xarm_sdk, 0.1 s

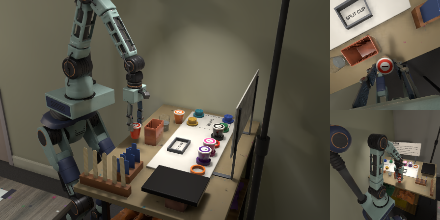R 367 42 93, 0 0 -100, 11 -99 0, 54. Base. Camera 1317 -922 775, -57 71 -41, 77 64 2
arm.set_servo_cartesian([366.8, 41.6, 93.0, 180.0, 0.2, 6.4])
arm.set_gripper_position(333)
base.move(0.0, 0.0, 0.0)

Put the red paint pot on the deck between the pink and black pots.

arm.set_servo_cartesian([367.6, 42.1, 140.9, 180.0, 0.1, 3.1])
arm.set_gripper_position(286)
base.move(-0.1, 0.0, 0.0)
